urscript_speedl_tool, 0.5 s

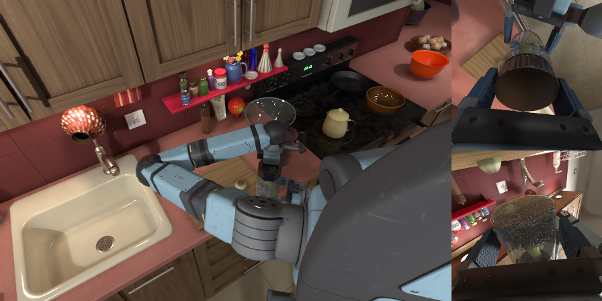R 158 912 645, -97 0 25, -25 1 -97, 94. L 133 780 651, 0 100 0, -17 0 -99, 85. Camera 1036, -2 72 69, 100 3 0

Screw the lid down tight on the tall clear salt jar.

speedl(in_tool([0.000, -0.002, -0.143, 0.00, 0.00, 0.00]), a=5) # right
rq_move(0) # right
speedl(in_tool([-0.092, -0.149, 0.000, 0.00, -0.01, -0.39]), a=5) # left
rq_move(53) # left
